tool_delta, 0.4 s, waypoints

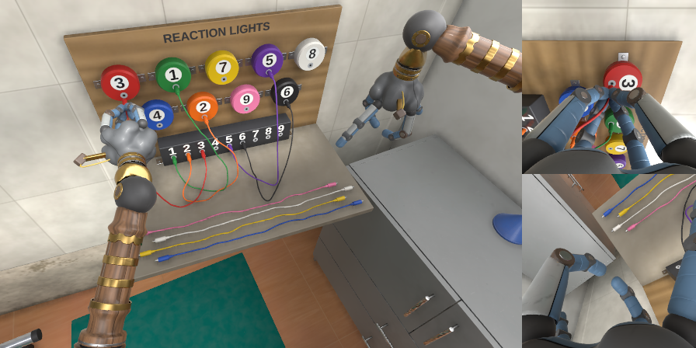R 356 588 663, 0 100 0, -49 0 87, 19, tips 0 -20 163, 146 0 157, 0 19 163, -146 0 157. L -331 544 655, -33 0 94, -67 -71 -23, 1, tips 0 10 179, 10 0 180, 0 -11 180, -11 0 180. Base. Camera 821, 3 77 64, 100 -4 0

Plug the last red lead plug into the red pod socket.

R500500500500500500499t500500500i500500501m500500500r500500501 L499499504500500500499t500490494i486500492m500515492r514500492 B500500500
